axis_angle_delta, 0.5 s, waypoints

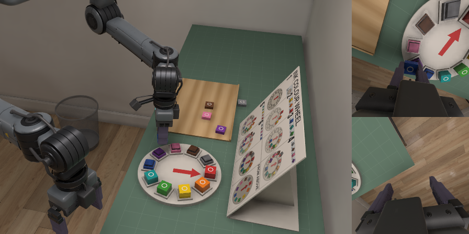R 349 -258 957, 0 0 -100, 0 -100 0, 94. L 289 155 872, -2 -6 -100, 61 -79 3, 31. Base. Camera 790 -589 1641, -41 68 -61, 85 53 2

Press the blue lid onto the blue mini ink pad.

right position: 0.0 0.0 0.0
left position: 0.8 -8.2 -1.1; rotation: 0.18 -0.09 -0.98 15.5; gripper: 2.0
base: 0.0 0.0 0.0
